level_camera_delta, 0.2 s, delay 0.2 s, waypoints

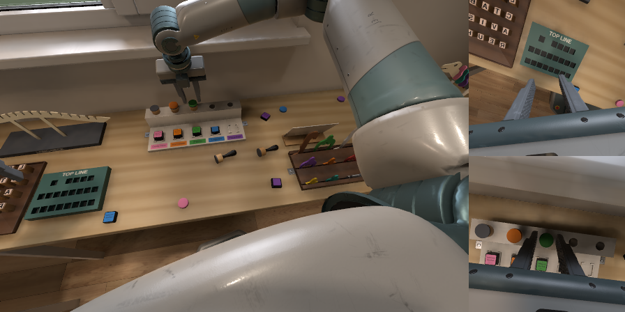R -153 437 514, -4 95 30, 99 -1 15, 39. L -511 362 154, 1 100 1, 79 -1 62, 50. Base. Camera 548, 0 85 53, 100 0 0

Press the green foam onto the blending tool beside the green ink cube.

R500496504500500500500 L500500501500500501500
